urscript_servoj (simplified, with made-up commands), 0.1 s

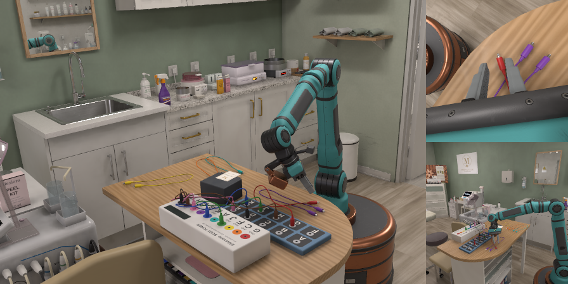R joints -14 8 102 28 87 56, 627 247 65, -36 40 -84, 75 66 -1, 28. Base. Camera 1858 1048 740, -65 -69 -32, -71 70 -6
servoj([-0.2399, 0.1470, 1.7722, 0.4927, 1.5204, 0.9843])
rq_move(191)
set_base([0.000, 0.000, 0.0000])

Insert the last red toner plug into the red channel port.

servoj([-0.2419, 0.2023, 1.7896, 0.5053, 1.5419, 0.8553])
